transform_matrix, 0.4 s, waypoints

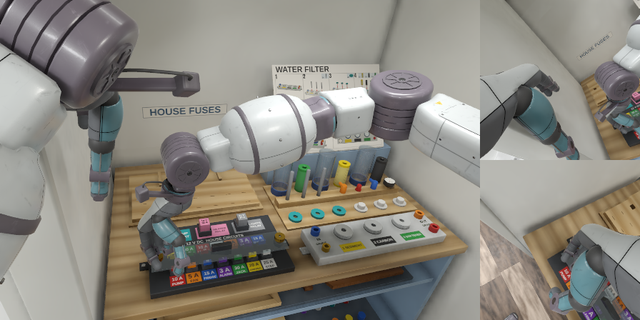R 603 263 88, -51 -5 -86, 79 37 -49, 38, tips 22 17 145, 22 97 146, 9 54 93. L 573 357 411, 25 9 -96, -97 9 -24, 119, tips 22 14 152, 30 -130 154, 6 -130 154. Base. Camera 132 363 650, 75 -41 -52, -44 -90 7
right matrix: -0.338 0.793 -0.507 0.603 0.930 0.365 -0.048 0.263 0.147 -0.488 -0.860 0.088; gripper: 0.038; thumb: 0.022 0.017 0.145; index: 0.022 0.097 0.146; middle: 0.009 0.054 0.093
left matrix: -0.067 -0.966 0.248 0.573 -0.991 0.092 0.093 0.357 -0.112 -0.240 -0.964 0.411; gripper: 0.119; thumb: 0.022 0.014 0.152; index: 0.030 -0.130 0.154; middle: 0.006 -0.130 0.154
base: 0.000 0.000 0.000

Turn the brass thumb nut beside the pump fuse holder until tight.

right matrix: -0.339 0.790 -0.511 0.648 0.929 0.366 -0.051 0.268 0.147 -0.492 -0.858 0.086; gripper: 0.039; index: 0.022 0.099 0.146
left matrix: -0.067 -0.966 0.248 0.575 -0.992 0.092 0.090 0.359 -0.110 -0.240 -0.965 0.410
